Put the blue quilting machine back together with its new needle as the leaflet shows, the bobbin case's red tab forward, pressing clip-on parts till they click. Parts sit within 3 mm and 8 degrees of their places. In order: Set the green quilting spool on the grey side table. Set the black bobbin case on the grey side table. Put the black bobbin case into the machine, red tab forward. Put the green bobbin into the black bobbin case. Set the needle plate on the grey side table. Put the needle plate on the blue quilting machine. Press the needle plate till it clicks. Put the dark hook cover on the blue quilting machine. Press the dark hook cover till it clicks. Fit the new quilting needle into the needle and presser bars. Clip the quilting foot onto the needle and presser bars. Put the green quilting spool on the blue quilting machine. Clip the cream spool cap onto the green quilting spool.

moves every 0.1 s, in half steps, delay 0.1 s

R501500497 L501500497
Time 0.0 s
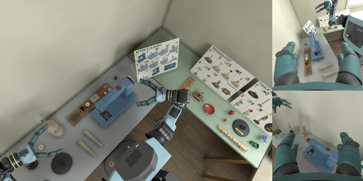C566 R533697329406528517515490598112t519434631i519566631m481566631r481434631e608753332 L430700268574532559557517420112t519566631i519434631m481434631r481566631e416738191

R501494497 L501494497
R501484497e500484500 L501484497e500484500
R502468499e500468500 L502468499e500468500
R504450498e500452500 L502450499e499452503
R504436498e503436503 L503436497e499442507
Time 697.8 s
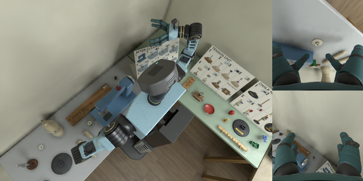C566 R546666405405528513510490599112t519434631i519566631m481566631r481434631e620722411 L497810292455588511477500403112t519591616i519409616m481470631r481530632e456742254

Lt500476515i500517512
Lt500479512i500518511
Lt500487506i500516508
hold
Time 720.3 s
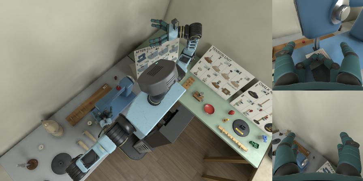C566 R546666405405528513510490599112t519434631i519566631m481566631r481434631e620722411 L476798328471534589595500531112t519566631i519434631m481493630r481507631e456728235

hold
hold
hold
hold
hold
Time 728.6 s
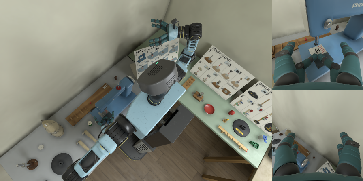C566 R546666405405528513510490599112t519434631i519566631m481566631r481434631e620722411 L480790316471537588595499532112t519566631i519434631m481493630r481507631e456718228

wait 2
L492496490496502500500
L482494482490504497500
L472492475488506496500
L469492472487508495500
L462492470485508495500
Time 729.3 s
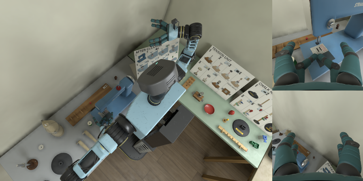C566 R546666405405528513510490599112t519434631i519566631m481566631r481434631e620722411 L477790314473542587596499529112t519566631i519434631m481493630r481507631e456711226

L457490470481510495500
L453490469479512496500
L450490473479512496500
L450494477479514496500
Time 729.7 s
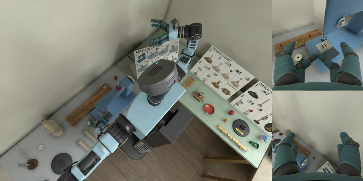C566 R546666405405528513510490599112t519434631i519566631m481566631r481434631e620722411 L470789309480551584597500524112t519566631i519434631m481493630r481507631e455699224

L449496486481514497500
L451498490480514498500
L450500494480514498500
L452504504481516497500
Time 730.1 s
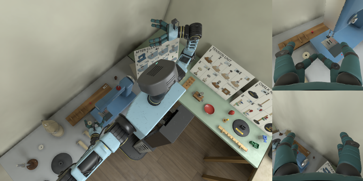C566 R546666405405528513510490599112t519434631i519566631m481566631r481434631e620722411 L464788307486559580599500517112t519566631i519434631m481493630r481507631e456692223

L453506517484518498500
L452508526484520498500
L451508529485520500500
Re500502500 L455510533487520501500e497534499
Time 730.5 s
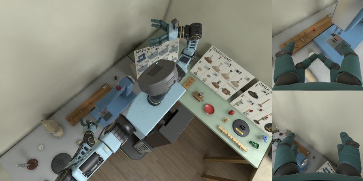C566 R546666405405528513510490599112t519434631i519566631m481566631r481434631e620722411 L455790309496568574600499506112t519566631i519434631m481493630r481507631e456691224

Re500502500 L461510537490520502500e495542504
L464510545494520500500e486544512
L464510549494522500500
L465512553497524499500
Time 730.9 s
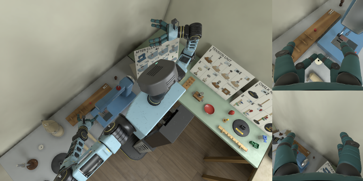C566 R546666405405528513510490599112t519434631i519566631m481566631r481434631e620722411 L449791315502572570600500497112t519566631i519434631m481493630r481507631e455696224

L471512557498526501500
L475512560500526500500
L479512560502526499500e469544547
L484512561504524500500
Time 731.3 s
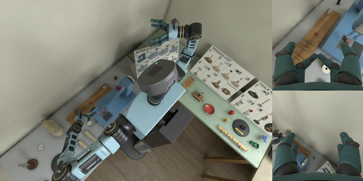C566 R546666405405528513510490599112t519434631i519566631m481566631r481434631e621722411 L445794324512573568598499483112t519566631i519434631m481493630r481507631e451704230

L493510561504524500500
L498510559504524500500
L503510559506524498500
L506510558507524497500
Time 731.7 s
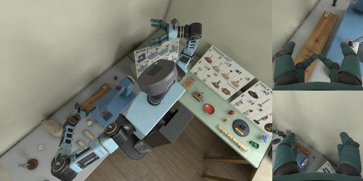C566 R546666405405528513510490599112t519434631i519566631m481566631r481434631e621722411 L443796334522571567595499469112t519566631i519434631m481493630r481507631e446711238

L511512554507522497500
L515512552508522499500
L518512551507520497500
L521510546506520498500
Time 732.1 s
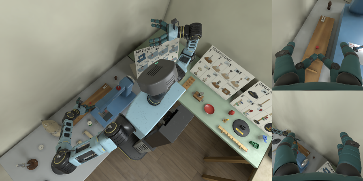C566 R546666405405528513510490599112t519434631i519566631m481566631r481434631e621722411 L444797343532568566590499457112t519566631i519434631m481493630r481507631e444717245

L520508539506516498500
L520506533506514498500
L518506529506512498500
L515504522504510498500
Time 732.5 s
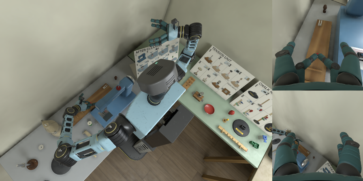C566 R546666405405528513510490599112t519434631i519566631m481566631r481434631e621722411 L447799350540565564585499448112t519566631i519434631m481493630r481507631e443722252

hold
hold
hold
hold
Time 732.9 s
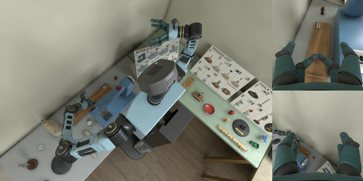C566 R546666405405528513510490599112t519434631i519566631m481566631r481434631e620722411 L449800353543564564583500444112t519566631i519434631m481493630r481507631e443724255

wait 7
L499502498
L499506498
L499508498
L500508496
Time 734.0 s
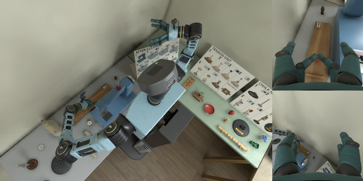C566 R546666405405528513510490599112t519434631i519566631m481566631r481434631e620722411 L449800353543564564583500444112t519566631i519434631m481493630r481507631e443725255

L500508496
L500508496
L499506498
hold
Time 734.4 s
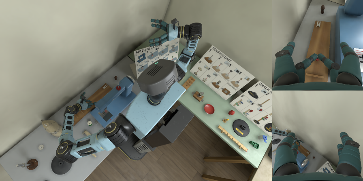C566 R546666405405528513510490599112t519434631i519566631m481566631r481434631e620722411 L449802352543564564583500444112t519566631i519434631m481493630r481507631e444725255

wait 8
L502502499
hold
L502504499
L501504497
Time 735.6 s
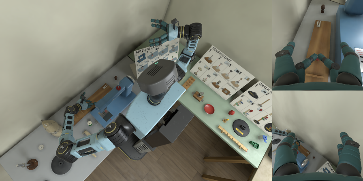C566 R546666405405528513510490599112t519434631i519566631m481566631r481434631e620722411 L449802353543564564583500444112t519566631i519434631m481493630r481507631e444726256

L501506497
hold
L501504497
hold
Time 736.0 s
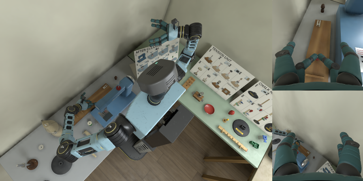C566 R546666405405528513510490599112t519434631i519566631m481566631r481434631e620722411 L449803352543564564583500444112t519566631i519434631m481493630r481507631e444726256

hold
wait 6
L502500499
L502502499
L502504499
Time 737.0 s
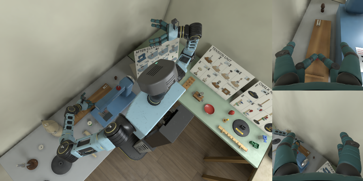C566 R546666405405528513510490599112t519434631i519566631m481566631r481434631e620722411 L449804352543564564583500444112t519566631i519434631m481493630r481507631e444727256

L500504500
L500504500
L502504499
hold
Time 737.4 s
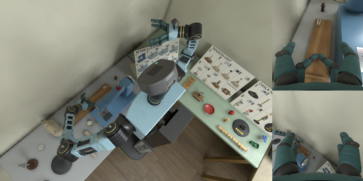C566 R546666405405528513510490599112t519434631i519566631m481566631r481434631e620722411 L449804353543564564583500444112t519566631i519434631m481493630r481507631e444727256

L501502497
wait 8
Lm500498500r500502500
hold
hold
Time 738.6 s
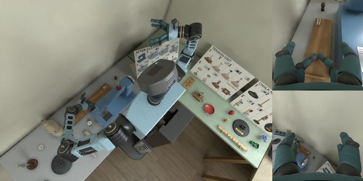C566 R546666405405528513510490599112t519434631i519566631m481566631r481434631e620722411 L449805352543564564583500444112t519566631i519434631m481492631r481508631e444727256

Lm500498500r500502500
hold
Lm500498500r500502500
Lm500498500r500502500
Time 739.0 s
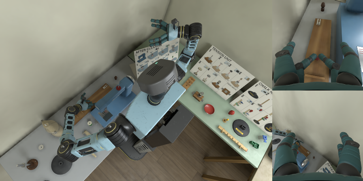C566 R546666405405528513510490599112t519434631i519566631m481566631r481434631e620722411 L449805352543564564583500444112t519566631i519434631m481490631r481510631e444727256

Lm500497500r500502500
Lm500497500r500503500
Lm500497500r500503500
Lm500497500r500503500
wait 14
L501502497507498495500
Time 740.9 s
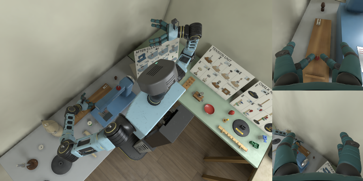C566 R546666405405528513510490599112t519434631i519566631m481566631r481434631e620722411 L449805352543564564583500444112t519566631i519434631m481485631r481515631e444727256

L498504496513496490500
L498508494521494487500
L498508494524494486500
L500508494524494486500
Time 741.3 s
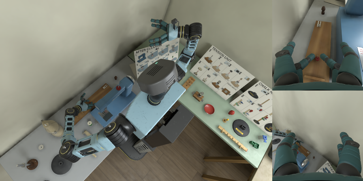C566 R546666405405528512510490599112t519434631i519566631m481566631r481434631e620722411 L449805352545557569584499446112t519566631i519434631m481485631r481515631e446730256

L500510494524494486500
L500510494524494486500
L500510494524494486500e536546503
L500510494524494486500e540550508
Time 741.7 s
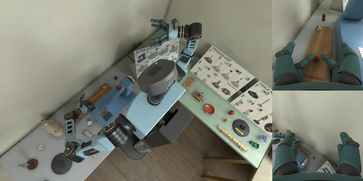C566 R546666405405528512510490599112t519434631i519566631m481566631r481434631e621722411 L448807352547544577586499448112t519566631i519434631m481485631r481515631e450735255

L500510494523494486500e541548509
L500508494518496491500e530536509
hold
hold
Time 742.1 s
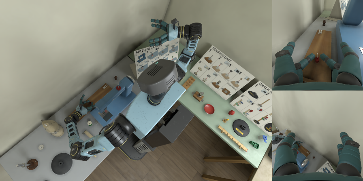C566 R546666405405528513510490599112t519434631i519566631m481566631r481434631e620722411 L448808351547531582587499450112t519566631i519434631m481485631r481515631e456743256

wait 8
L499498498
hold
hold
L499500498
hold
hold
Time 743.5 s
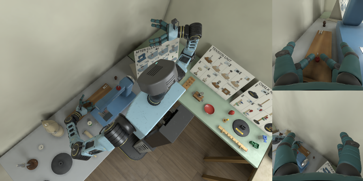C566 R546666405405528513510490599112t519434631i519566631m481566631r481434631e621722411 L448808351547530583587500451112t519566631i519434631m481485631r481515631e456744257

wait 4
Lm500502500r500498500
Lr500497500
Lm500502500
Lm500503500r500497500
Lm500503500r500497499
Lm500503500r500496499
Lm500503499r500496499
Lm500504499
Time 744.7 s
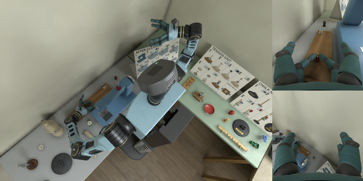C566 R546666405405528513510490599112t519434631i519566631m481566631r481434631e621722411 L448808351547530583587500451112t519566631i519434631m481489631r481511630e456744257

Lr500497499
Lm500503499r500497499
Lm500503499r500497499
hold
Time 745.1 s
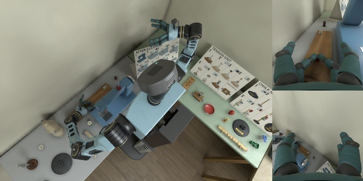C566 R546666405405528513510490599112t519434631i519566631m481566631r481434631e621722411 L448808351547530583587500451112t519566631i519434631m481492630r481507630e456744257

Lr500497500
Lm500503500
hold
Lr500496499
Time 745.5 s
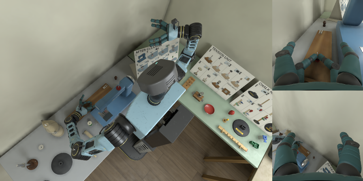C566 R546666405405528513510490599112t519434631i519566631m481566631r481434631e621722411 L448808351547530583587500451112t519566631i519434631m481492630r481507630e456744257

Lm500504498r500495498
hold
hold
hold
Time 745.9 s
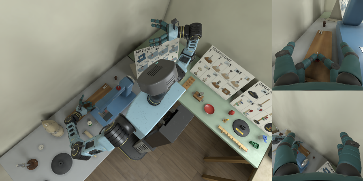C566 R546666405405528513510490599112t519434631i519566631m481566631r481434631e621722411 L448808351547530583587500451112t519566631i519434631m481492630r481507630e456744257

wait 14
Lm500506498r500497498
Lm500508497r500496497
hold
Lm500509496r500494497
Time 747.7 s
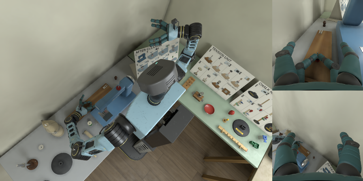C566 R546666405405528513510490599112t519434631i519566631m481566631r481434631e621722411 L448808351547530583587500451112t519566631i519434631m481494630r481507630e456744257

Lm500509496r500491496
hold
hold
Lm500507496
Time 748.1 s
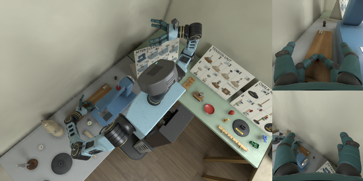C566 R546666405405528513510490599112t519434631i519566631m481566631r481434631e621722411 L448808351547530583587500451112t519566631i519434631m481494630r481507630e456744257

hold
hold
Lm500508496r500491496
hold
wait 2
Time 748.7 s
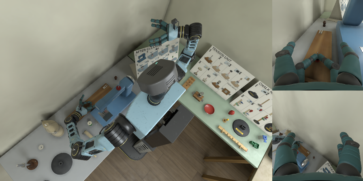C566 R546666405405528513510490599112t519434631i519566631m481566631r481434631e621722411 L448808351547530583587500451112t519566631i519434631m481494629r481507629e456744257

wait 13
Lm500512493r500488493
Lr500487492
Lr500487493
hold
Lr500491495
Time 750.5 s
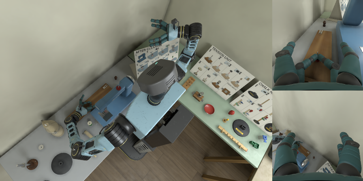C566 R546666405405528513510490599112t519434631i519566631m481566631r481434631e621722411 L448808351547530583587500451112t519566631i519434631m481495628r481504628e456744257

Lm500511494r500490494
hold
hold
hold
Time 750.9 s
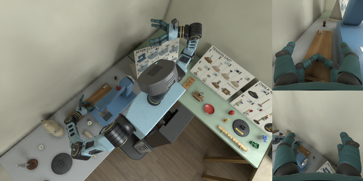C566 R546666405405528513510490599112t519434631i519566631m481566631r481434631e621722411 L448808351547530583587500451112t519566631i519434631m481496628r481504627e456744257

hold
hold
hold
hold
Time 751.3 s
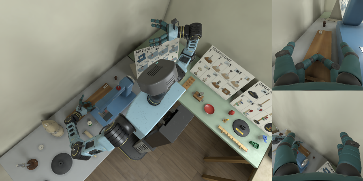C566 R546666405405528513510490599112t519434631i519566631m481566631r481434631e621722411 L448808351547530583587500451112t519566631i519434631m481496628r481504627e456744257

hold
hold
hold
hold
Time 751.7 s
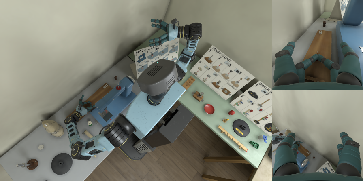C566 R546666405405528513510490599112t519434631i519566631m481566631r481434631e621722411 L448808351547530583587500451112t519566631i519434631m481496628r481504627e456744257

hold
hold
hold
hold
